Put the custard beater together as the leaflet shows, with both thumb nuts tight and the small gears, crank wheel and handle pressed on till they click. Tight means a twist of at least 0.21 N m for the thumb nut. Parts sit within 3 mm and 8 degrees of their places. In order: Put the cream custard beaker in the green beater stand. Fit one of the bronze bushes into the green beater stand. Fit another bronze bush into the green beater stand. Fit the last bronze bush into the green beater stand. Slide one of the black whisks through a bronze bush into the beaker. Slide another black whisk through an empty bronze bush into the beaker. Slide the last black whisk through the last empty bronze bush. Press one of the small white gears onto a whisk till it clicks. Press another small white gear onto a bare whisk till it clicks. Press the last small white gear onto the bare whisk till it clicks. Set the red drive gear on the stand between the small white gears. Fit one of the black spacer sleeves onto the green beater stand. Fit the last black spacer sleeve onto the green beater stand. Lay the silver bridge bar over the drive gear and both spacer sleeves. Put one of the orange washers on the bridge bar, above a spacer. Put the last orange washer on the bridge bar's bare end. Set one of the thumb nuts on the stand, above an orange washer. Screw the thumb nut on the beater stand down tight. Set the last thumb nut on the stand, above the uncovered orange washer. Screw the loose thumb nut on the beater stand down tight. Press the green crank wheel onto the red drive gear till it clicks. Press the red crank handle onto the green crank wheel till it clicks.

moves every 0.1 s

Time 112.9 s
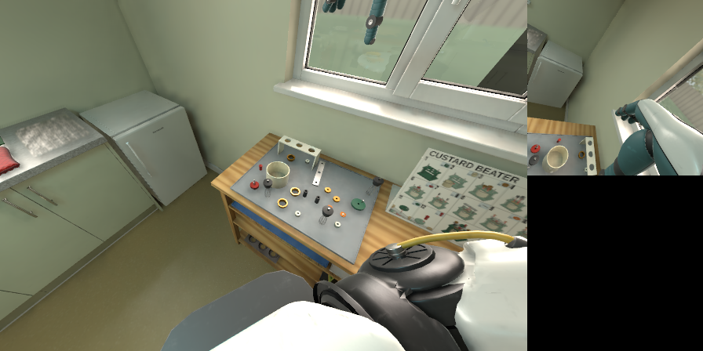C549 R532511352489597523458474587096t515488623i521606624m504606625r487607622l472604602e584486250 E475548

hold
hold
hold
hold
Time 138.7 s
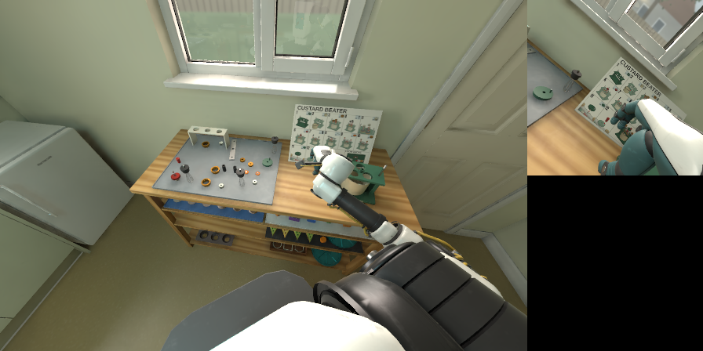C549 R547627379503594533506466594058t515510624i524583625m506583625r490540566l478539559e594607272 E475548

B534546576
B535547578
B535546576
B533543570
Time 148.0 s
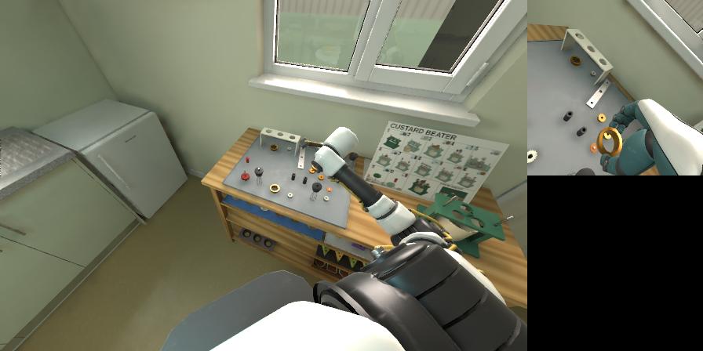C549 R551627378500600500516500599039t515519624i523574626m506573625r490542556l478542551e586603289 E475548

B516484430
B518482425
B519481421
B518481420
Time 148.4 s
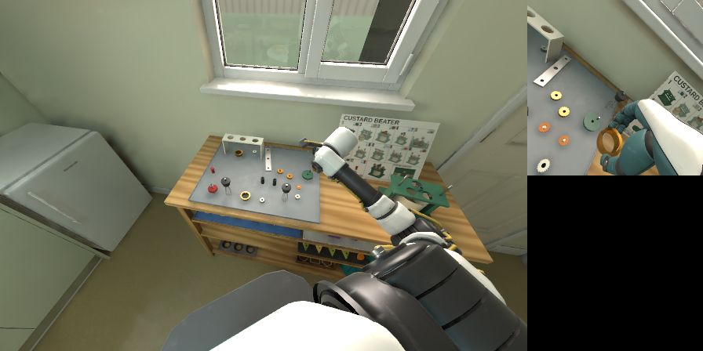C549 R551627378500600500516500599039t515519624i523574626m506573625r490542556l478542551e586603290 E475548

B518481419
B519481418
B519481418
B518482422
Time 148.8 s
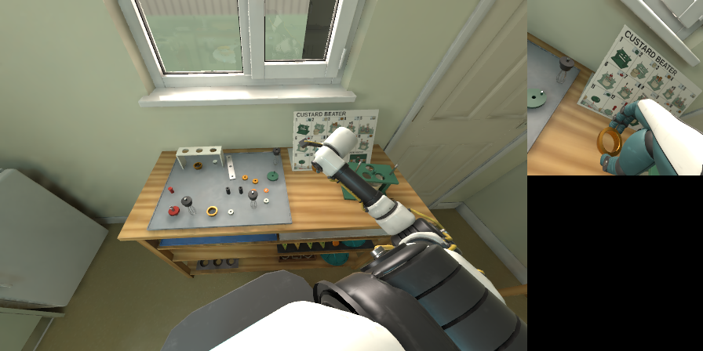C549 R551627378500600500516500599039t515519624i523574626m506573625r490542556l478542551e586603290 E475548

B517483426
B516484430
B515485434
B514486441
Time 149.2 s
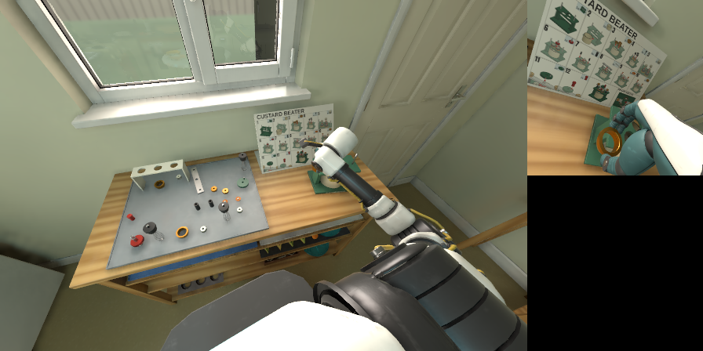C549 R551627378500600500516500599039t515519624i523574626m506573625r490542556l478542551e586603289 E475548

B512488450
B510491458
B508493466
B506495476
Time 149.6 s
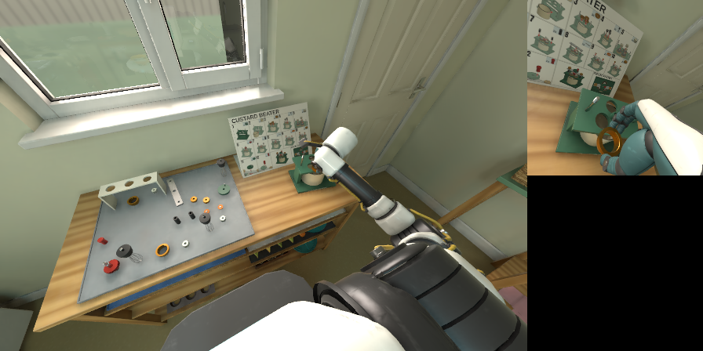C549 R550627378500600500516500599039t515519624i523574626m506573625r490542556l478542551e587604288 E475548

B504497486
hold
hold
hold
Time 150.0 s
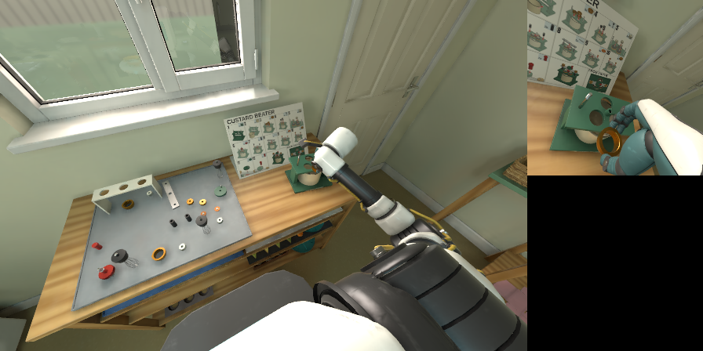C549 R550627378500600500516500599039t515519624i523574626m506573625r490542556l478542551e587604288 E475548

hold
hold
R504500510500503500500
R510501521500506500500
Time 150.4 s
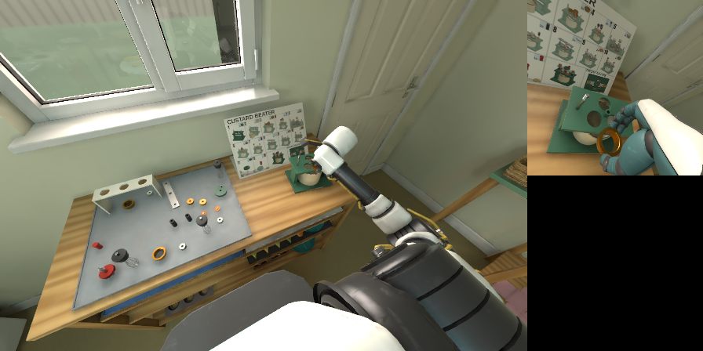C549 R552628381500600500518500598039t515519624i523574626m506573625r490542556l478542551e586604289 E475548

R513502531500508500500
R515504536500509500500
R514506534501509500500
R511508526501507499500
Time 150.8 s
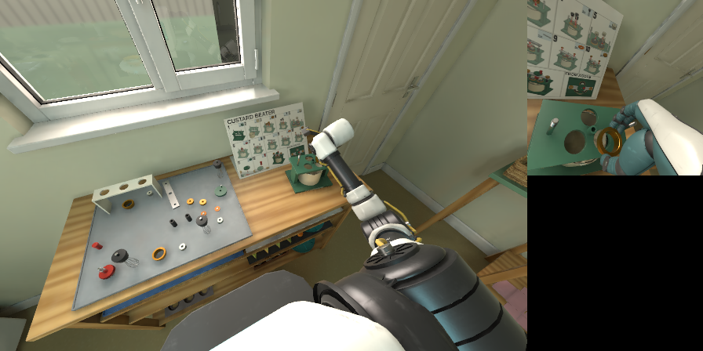C549 R558630395499600499530501595039t515519624i523574626m506573625r490542556l478542551e574609297 E475548

R506511514501505499500t500515497i500492498m500493498r499501500
R502512505
R500507499
R500502498
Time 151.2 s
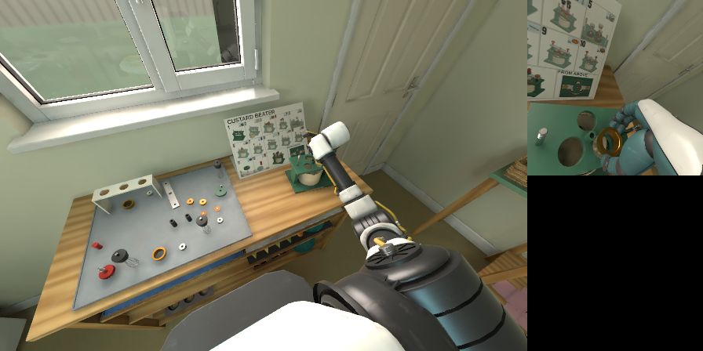C549 R559635398500600500533500594039t515518624i524573625m507573625r490543556l478542551e569611299 E475548

hold
R499498499500501500500
hold
hold
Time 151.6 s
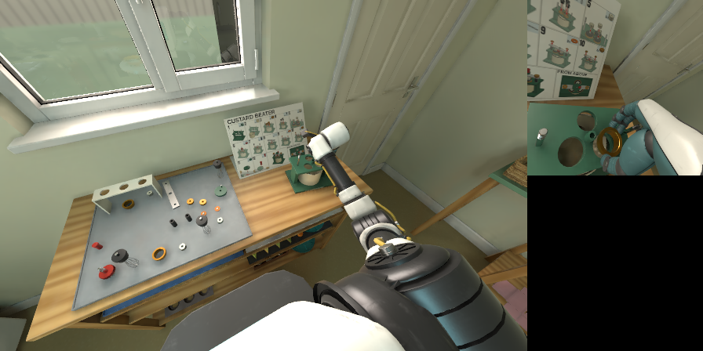C549 R559635398500600500534500594039t515518624i524573625m507573625r489543556l478542551e569611299 E475548

hold
hold
hold
R500497498
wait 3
R500499499t502516497
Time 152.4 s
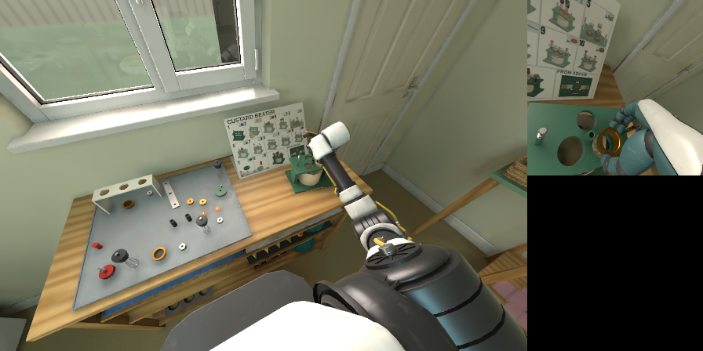C549 R560635397500600500534500594039t515518624i524573625m507573625r489543556l478542551e569611299 E475548

R500501499500500499500
R500502499499500498500
R499502499
R499503499
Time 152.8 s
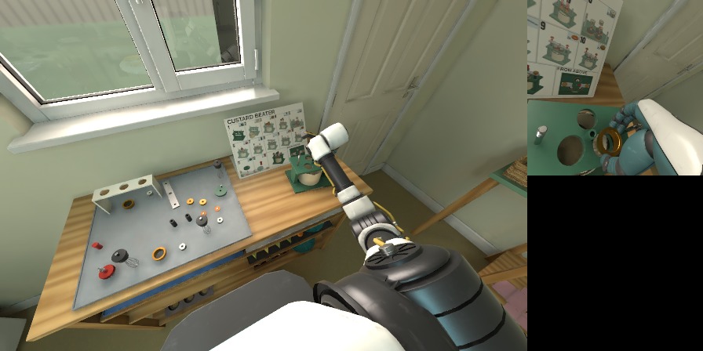C549 R560636397502600499534501594039t515519624i524573625m507573625r489543556l478542551e568611299 E475548

R499504498
R499503498
R499503499
R499503499
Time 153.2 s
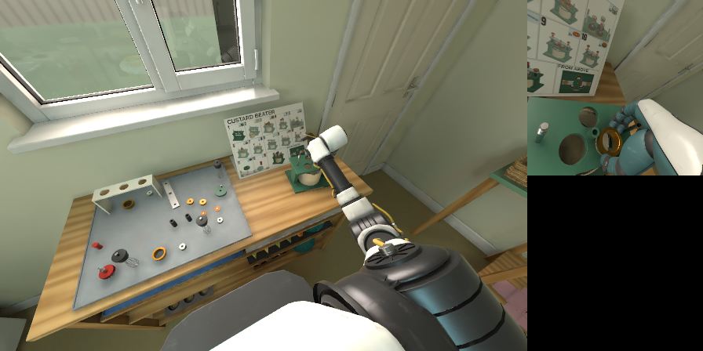C549 R560639397502600499534501594039t515519624i524573625m507573625r489543556l478542551e567612298 E475548

R499503499
R500502499
R500502499
R500501499
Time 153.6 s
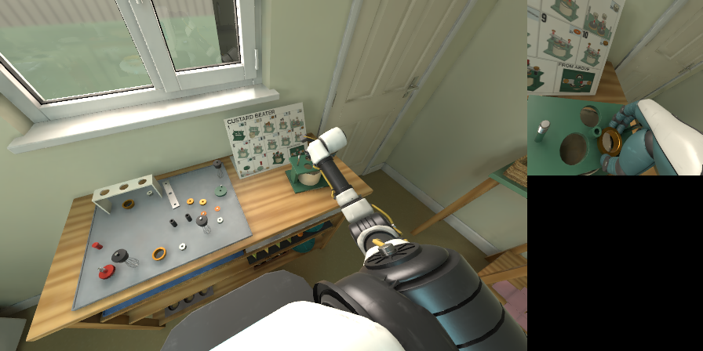C549 R560640397501600499534500594039t515518624i524573625m507573625r489543556l478542551e567613298 E475548

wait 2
R499500499t501508499i499496499m500497499
Rt500499500i500499500m500499500
Rt500498500i500502500m500502500
Rt500496500i500504500m500504500
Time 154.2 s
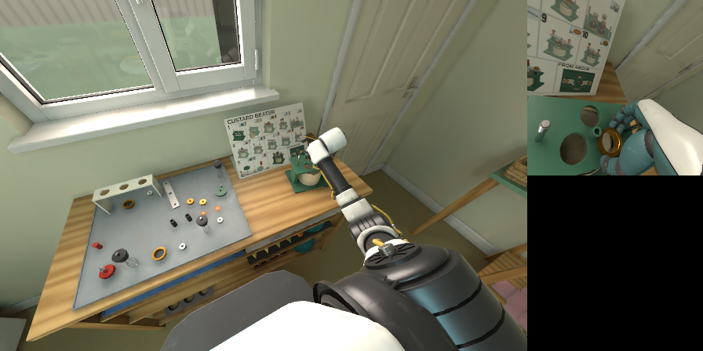C549 R560640398502600499534500594042t515516624i524574625m507573625r489543556l478542551e567613298 E475548

Rt500496500i500505500m500505500
hold
Ri500503500m500503500
Rt500498500i500503500
R500496499m500502500
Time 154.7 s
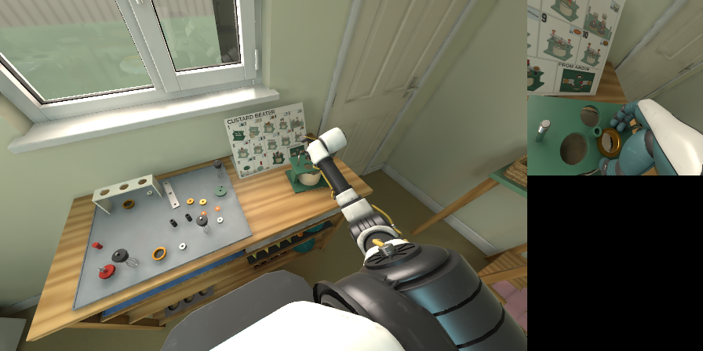C549 R560640398502600499534500594050t515513624i524578625m507578625r489543556l478542551e567613298 E475548

R500488499
R498479496500499500500t500501500m500502500r500499502l500499501
R493473491500496500500m500501500r500497503l500499504
R485476482500493500500r500498506l500499503
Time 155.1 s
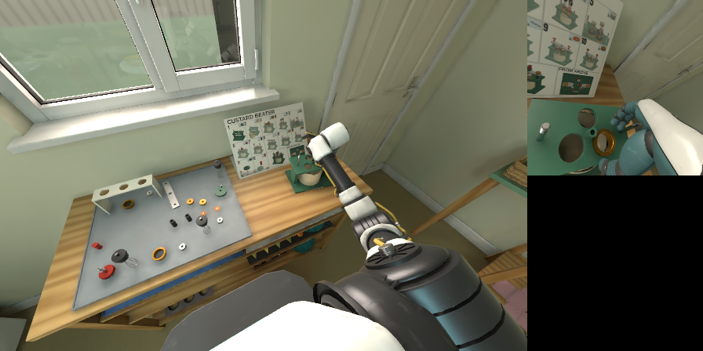C549 R559634396501600499532501595052t515513624i524580625m507580625r490542558l478541552e570611298 E475548

R477483473500490500500r500500505l501499505
R472490467500489501500r500500503
R472492466500488501500r500500502l500500503
R474494470500490501500r500500502l500500502
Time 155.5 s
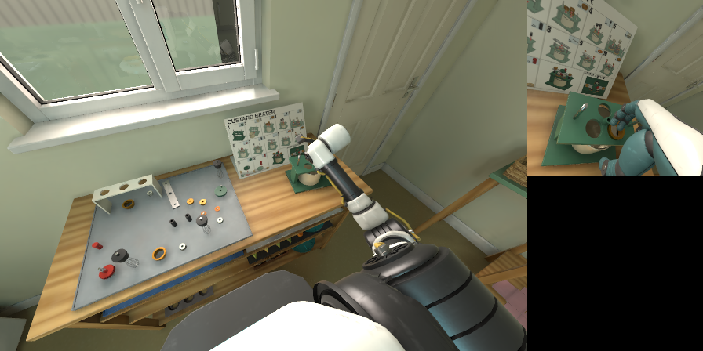C549 R549629384501600500517500599052t515513624i524580625m507580625r490541563l478540557e576611292 E475548

R479495476499492501500
R485496483499494500500r500500502
Rl501500501
hold
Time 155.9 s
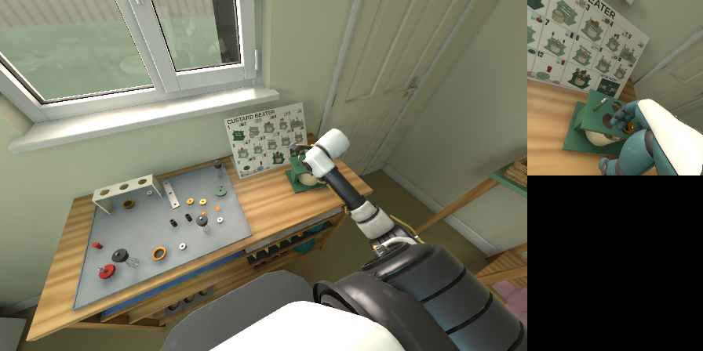C549 R543628377501600500509500600052t515513624i524580625m507580625r490541565l478540559e578612289 E475548

Rr500499501
Rl500499501
hold
hold
R498499500
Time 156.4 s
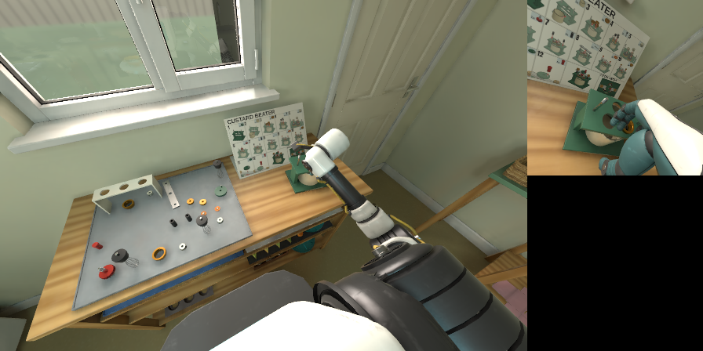C549 R543628377501600499509501600052t515513624i524580625m507580625r490540566l478539560e578612289 E475548

hold
R498499500
hold
hold
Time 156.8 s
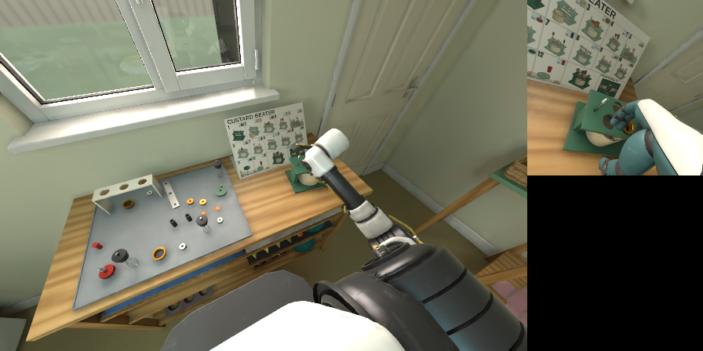C549 R543628377501600499509501600052t515513624i524580625m507580625r490540566l478539560e577612289 E475548

hold
B498504505
B496512515
B492522527
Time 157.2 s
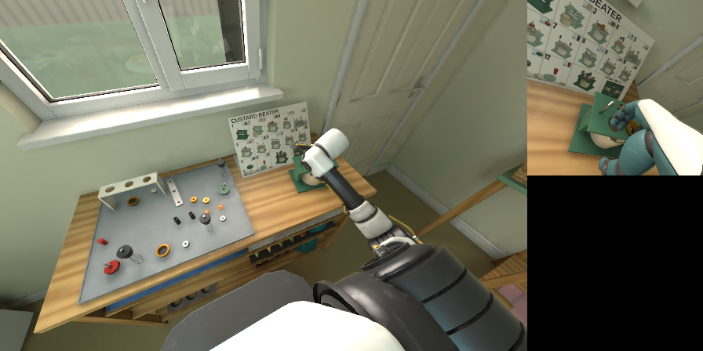C549 R542628377501600499509501600052t515513624i524580625m507580625r490540566l478539560e577612288 E475548

B489530537
B486537546
B484542553
B481548560
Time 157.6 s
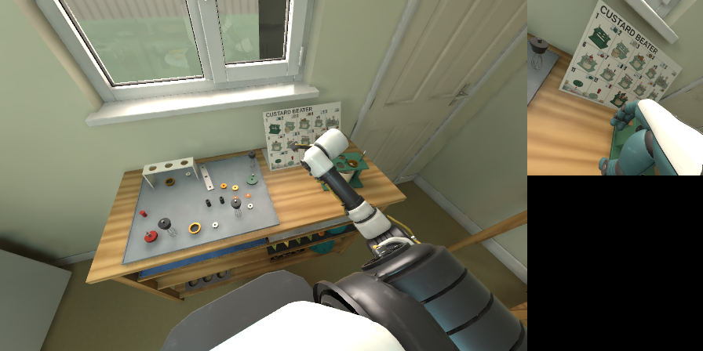C549 R542628377501600499509501600052t515513624i524580625m507580625r490540566l478539560e580613288 E475548

B480551565
B479553568
B478553569
B478553568
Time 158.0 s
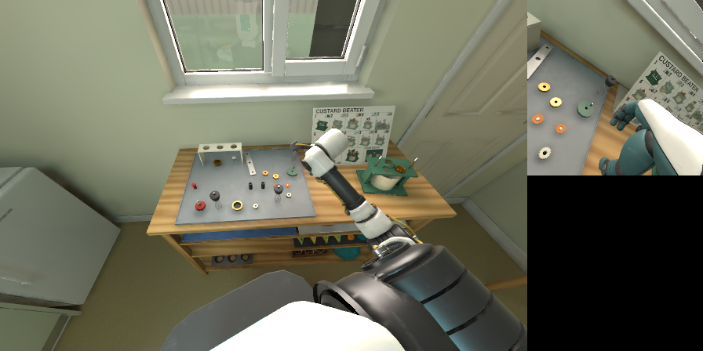C549 R543628377501600499509501600052t515513624i524580625m507580625r490540566l478539560e581612288 E475548

B479551564
B481548560
B483542554
B486536546
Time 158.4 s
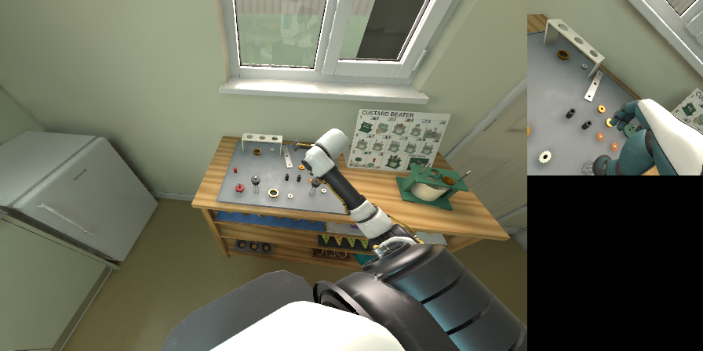C549 R544628378501600499509500600052t515513624i524580625m507580625r490540566l478539560e581612289 E475548

B489529536
B493521526
B496512516
hold
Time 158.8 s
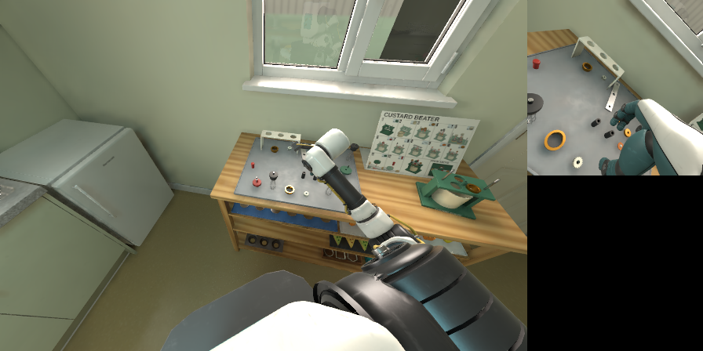C549 R544628378501600499509500600052t515513624i524580625m507580625r490540566l478539560e579612290 E475548

hold
hold
hold
hold
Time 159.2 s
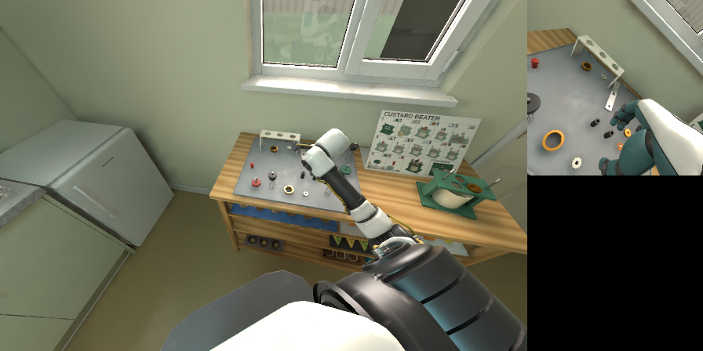C549 R543628377501600499509501600052t515513624i524580625m507580625r490540566l478539560e577612288 E475548

hold
hold
hold
hold
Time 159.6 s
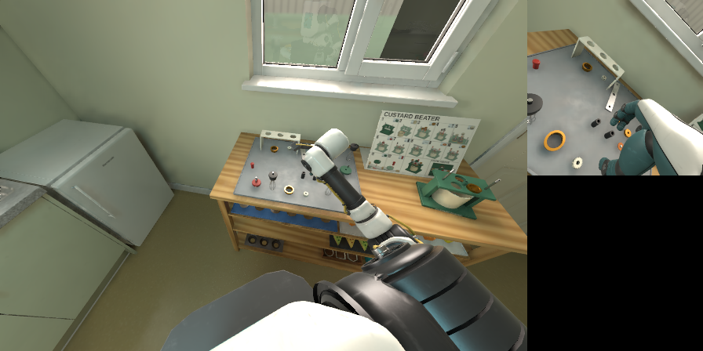C549 R543628377501600499509501600052t515513624i524580625m507580625r490540566l478539560e577612289 E475548

R493507499500499500500t500497500i500503500m500503500
R485517499
R477526499500498500500
R472531499500498500500
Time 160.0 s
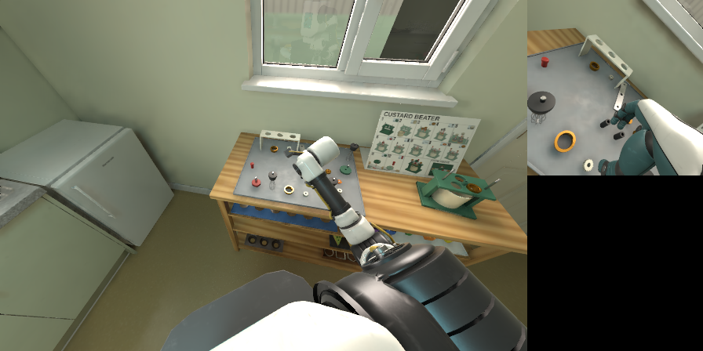C549 R536636377501600499506501600057t515511624i524583625m507583625r490540566l478539560e567619287 E475548

R471535499501497500500
R473535499501497500500
R478532499
R484526499500498501500
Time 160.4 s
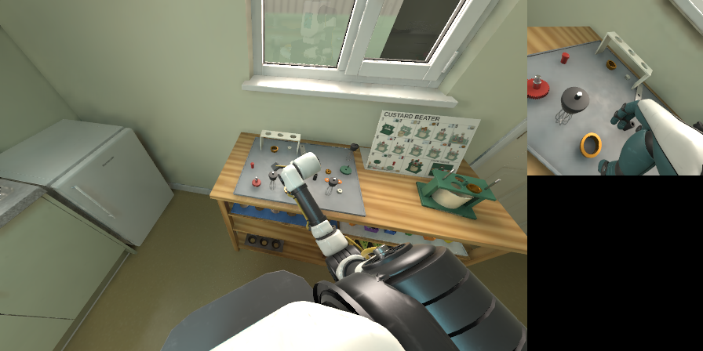C549 R527650377500600500503500600057t515511624i524583625m507583625r490540566l478539560e551628281 E475548

R491520499
R497516499
R499509499
R499502499
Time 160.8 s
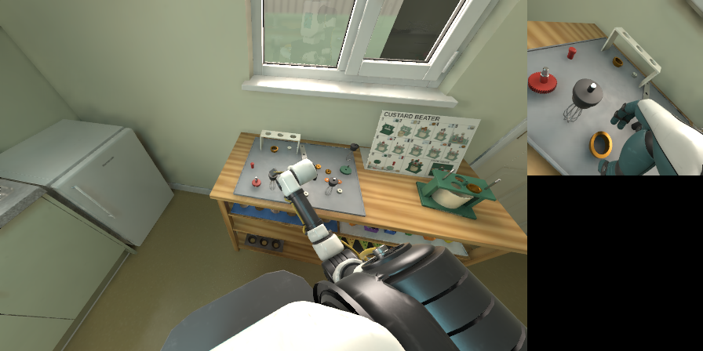C549 R525656377500600500502500600057t515511624i524583625m507583625r490540566l478539560e548629279 E475548

hold
hold
R499505499
R498512500
R498515500
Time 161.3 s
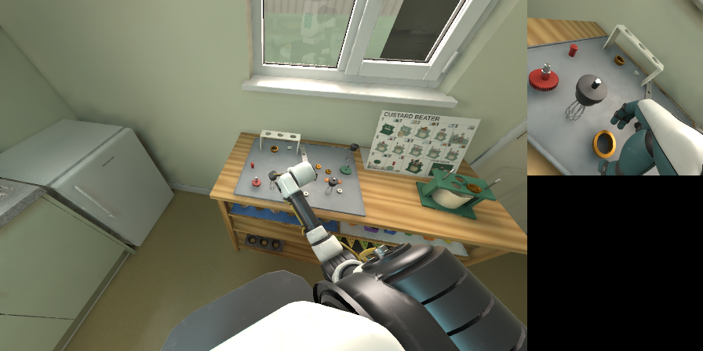C549 R525660377500600499502501600057t515511624i524583625m507583625r490540566l478539560e548630278 E475548

R499513500
R499511499
R499508499
R499504499
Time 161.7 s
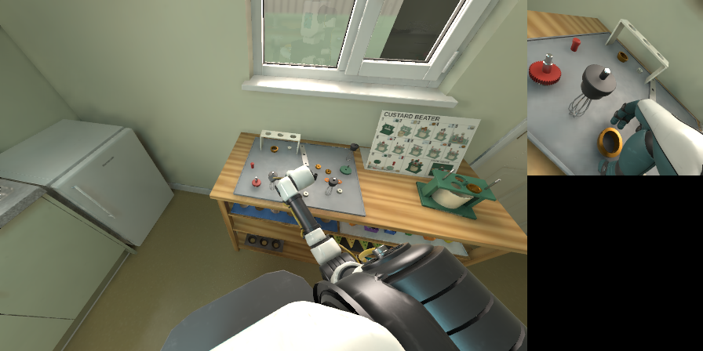C549 R525665377500600499502501600057t515511624i524583625m507583625r490540566l478539560e547630277 E475548

hold
hold
Rt500506500i500494500m500495500
hold
Rm500495500
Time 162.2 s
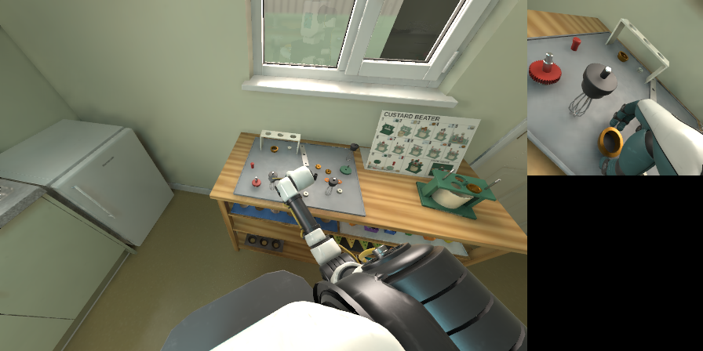C549 R525665377500600500502500600048t515515624i524578625m507579625r490540566l478539560e547630277 E475548

Rt500504500i500495500m500495500
Rt500504500m500495500
Ri500496500m500495500
Rt500499500i500501500m499500500
Rt500505499i499499500m500498499r500500499l501500499
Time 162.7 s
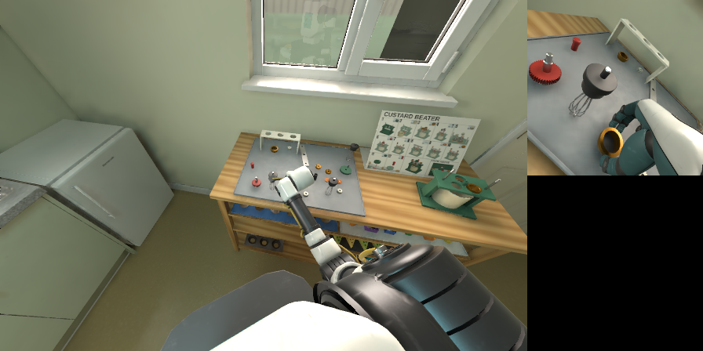C549 R525665377500600500502500600042t515517624i524574625m507575625r490540566l478539560e547630277 E475548

Rt501511499i499496500m500496499r500500497l501500497
Rt501515497i499494499m500494498
Rt501513498r500500497l501500497
Rt500514498i500492499m500492498r500500497l501501497
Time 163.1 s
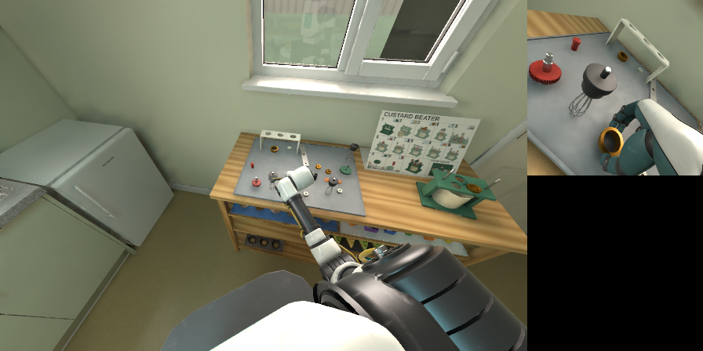C549 R525665377500600500502500600040t516519624i523575625m506575625r490540563l479539557e547630277 E475548

hold
Rr500500497l500500498
Ri499493499r500501497l500500498
Rt501510498i499496499m499494499l500500498
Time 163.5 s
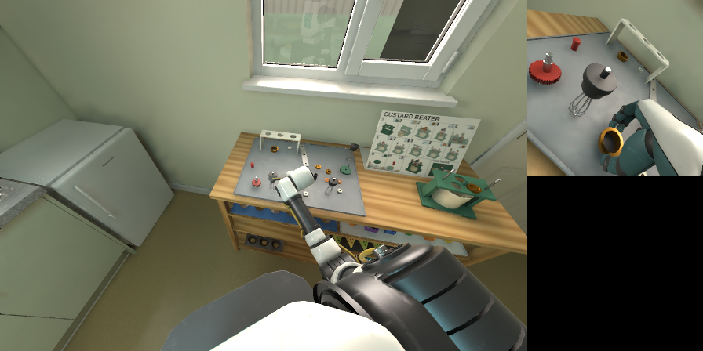C549 R525665377500600500502500600040t515519624i524573625m507574625r490540560l479539554e547630277 E475548

R500495499r500501498l500501498
R500488499r500501498
R500478500m500495499l500501499
R501470502500499500500t501512498i499495499m500494498r500501499l500501499
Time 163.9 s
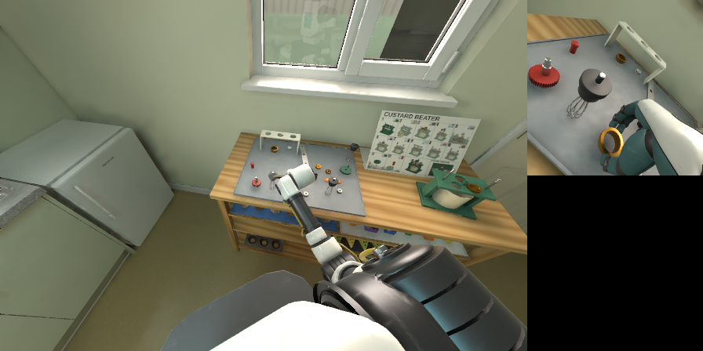C549 R525661377500600500502500600040t515519624i524574625m506574625r490541557l478541552e548630278 E475548

R504462504501498499500t501513498i499494499m500493498r500501499
R508457507500498499500t501515497i499493499m500492498l500501499
R510456508500498500500m500493498r500501499
R510456508500497500500r499501499
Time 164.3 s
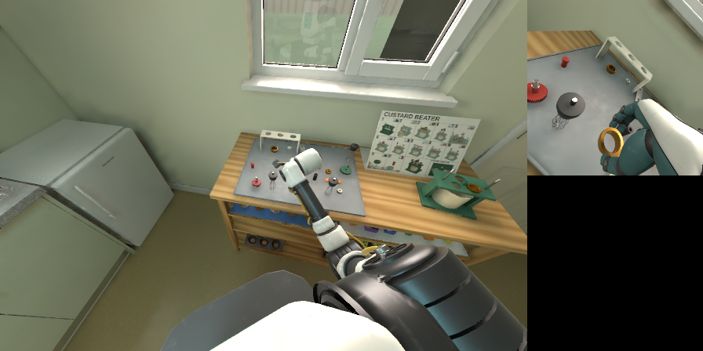C549 R528645380500600500499500600040t515519624i523574625m506574625r490542556l478542551e553626285 E475548

R508461507
R506467506500498500500
R504478503
R502488500
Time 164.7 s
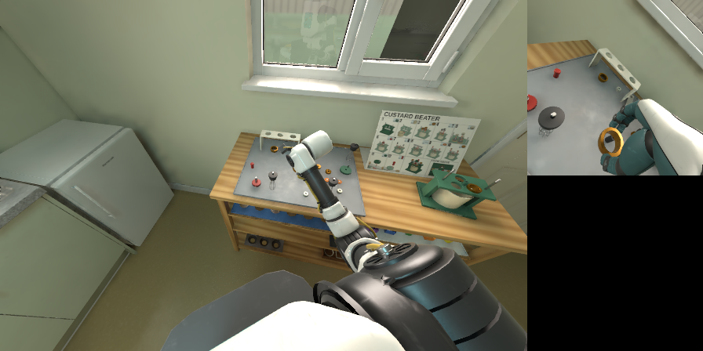C549 R531632382500600500496500600040t515519624i523574625m506574625r489543556l478542551e559620292 E475548

hold
hold
hold
B501498497
B504492488
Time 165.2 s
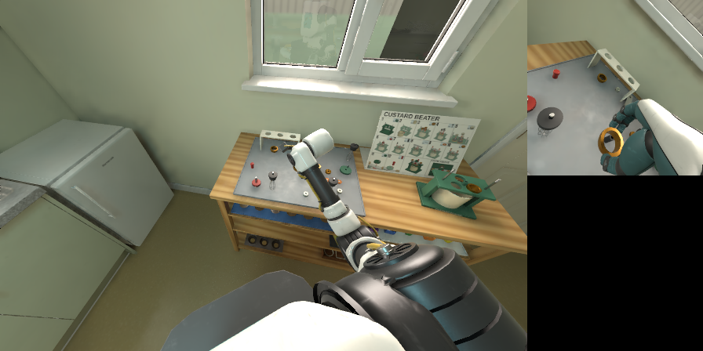C549 R531631383500600500496500600040t515519624i523574625m506574625r489543556l478542551e560620292 E475548

B507483475
B510474462
B513466451
B516459440
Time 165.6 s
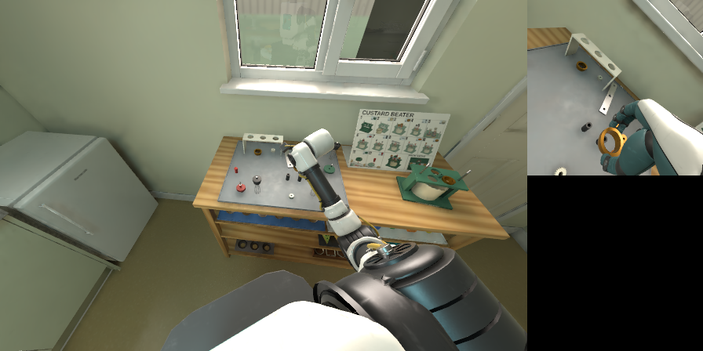C549 R532631383501600500496500600040t515519624i523574625m506574625r489543556l478542551e561620293 E475548

B518455434
B519450427
B519448425
B520447423
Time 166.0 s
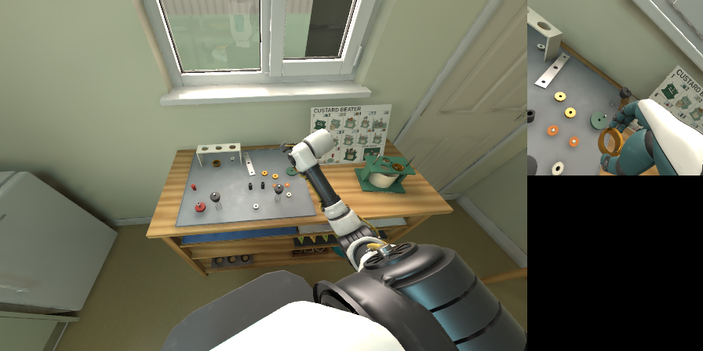C549 R532631382500600500496500600040t515519624i523574625m506574625r489543556l478542551e561620292 E475548

B519449426
B518452430
R498497498 B516457437
B514463444
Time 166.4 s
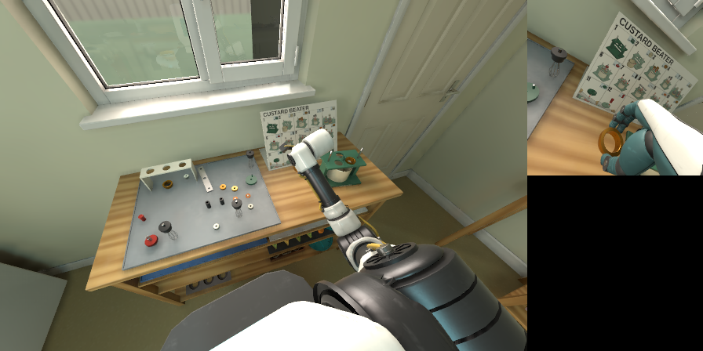C549 R531631382500600500496500600040t515519624i523574625m506574625r489543556l478542551e559620291 E475548

B512470456
B509479469
B505488482
Rt500514498
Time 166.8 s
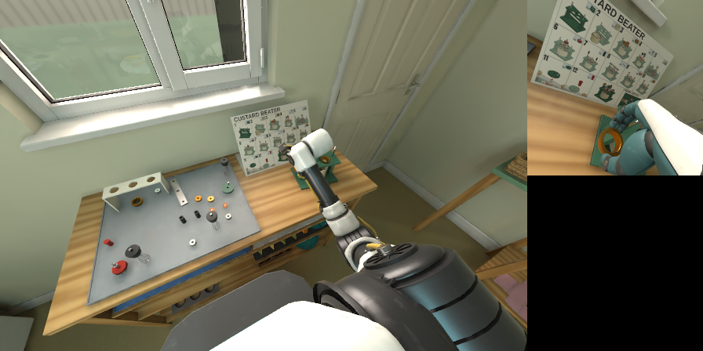C549 R530631382500600500496500600040t515519624i523574625m506574625r489543556l478542551e557620291 E475548

hold
hold
hold
hold
